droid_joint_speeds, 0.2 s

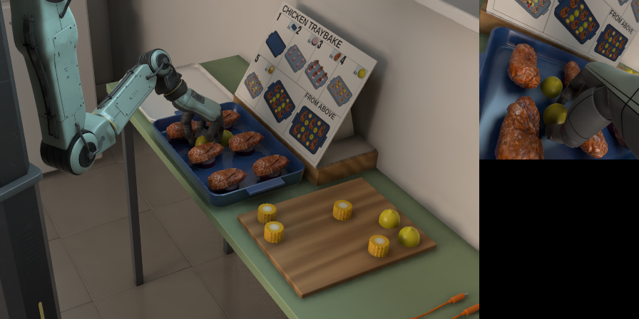R joints -12 -3 109 -33 -88 59, 515 -9 878, 0 0 -100, 63 -78 0, 24, tips 19 27 148, 20 86 150, 8 54 76, -13 51 67. Torso joints 745. Base. Camera -662 -1079 1900, 64 52 -56, 64 -77 2

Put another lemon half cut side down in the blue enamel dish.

[0.00, 0.00, -0.03, 0.00, 0.03, 0.02, 0.81, -0.005, -0.050, 0.005, -0.005, 0.045, 0.005, 0.000, -0.009, 0.004, 0.000, -0.009, 0.000, 0.000, 0.000, 0.000, 0.00]
